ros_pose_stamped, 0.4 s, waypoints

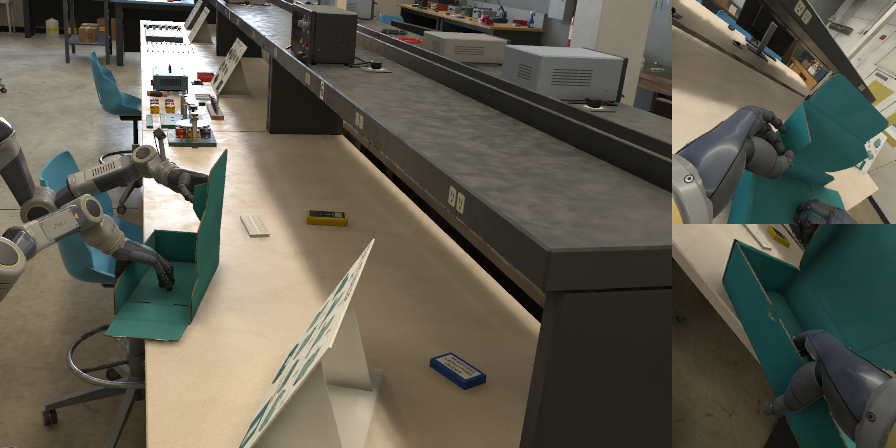R 426 -163 892, 9 0 -100, 96 26 9, 90, tips 15 -5 124, 23 96 126, 3 103 125, -12 99 122, -27 96 107. L 575 -20 1049, -8 -96 -26, -100 8 0, 18, tips 16 -35 122, 19 -85 125, 5 -51 123, -13 -62 122, -28 -64 109. Base. Camera 278 -1758 1623, 33 88 -33, 94 -33 7
right_pose: {position: {x: 0.4256, y: -0.1632, z: 0.8919}, orientation: {x: 0.609, y: 0.792, z: 0.027, w: 0.035}}
right_gripper: {position: 0.0896}
right_thumb: {thumb_x: 0.0150, thumb_y: -0.0051, thumb_z: 0.1239}
right_index: {index_x: 0.0226, index_y: 0.0959, index_z: 0.1258}
right_middle: {middle_x: 0.0030, middle_y: 0.1031, middle_z: 0.1253}
right_ring: {ring_x: -0.0124, ring_y: 0.0988, ring_z: 0.1218}
right_little: {little_x: -0.0271, little_y: 0.0957, little_z: 0.1066}
left_pose: {position: {x: 0.5745, y: -0.0202, z: 1.0489}, orientation: {x: 0.537, y: -0.583, z: 0.412, w: 0.449}}
left_gripper: {position: 0.0182}
left_thumb: {thumb_x: 0.0159, thumb_y: -0.0345, thumb_z: 0.1216}
left_index: {index_x: 0.0189, index_y: -0.0847, index_z: 0.1251}
left_middle: {middle_x: 0.0046, middle_y: -0.0507, middle_z: 0.1234}
left_ring: {ring_x: -0.0126, ring_y: -0.0624, ring_z: 0.1219}
left_little: {little_x: -0.0281, little_y: -0.0644, little_z: 0.1094}
base: {forward: 0.0000, left: 0.0000, turn_left: 0.000}

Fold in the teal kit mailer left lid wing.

right_pose: {position: {x: 0.4154, y: -0.1592, z: 0.8726}, orientation: {x: 0.597, y: 0.802, z: -0.003, w: -0.001}}
right_gripper: {position: 0.0746}
right_thumb: {thumb_x: 0.0150, thumb_y: -0.0052, thumb_z: 0.1239}
right_index: {index_x: 0.0215, index_y: 0.0899, index_z: 0.1271}
right_middle: {middle_x: 0.0112, middle_y: 0.0800, middle_z: 0.1274}
right_ring: {ring_x: -0.0123, ring_y: 0.0995, ring_z: 0.1217}
right_little: {little_x: -0.0278, little_y: 0.0991, little_z: 0.1048}
left_pose: {position: {x: 0.5720, y: -0.0269, z: 1.0483}, orientation: {x: 0.530, y: -0.591, z: 0.407, w: 0.452}}
left_gripper: {position: 0.0000}
left_thumb: {thumb_x: 0.0195, thumb_y: -0.0636, thumb_z: 0.1101}
left_index: {index_x: 0.0199, index_y: -0.0553, index_z: 0.1199}
left_middle: {middle_x: 0.0045, middle_y: -0.0398, middle_z: 0.1199}
left_ring: {ring_x: -0.0126, ring_y: -0.0559, ring_z: 0.1217}
left_little: {little_x: -0.0275, little_y: -0.0580, little_z: 0.1093}
base: {forward: -0.0001, left: 0.0000, turn_left: 0.000}
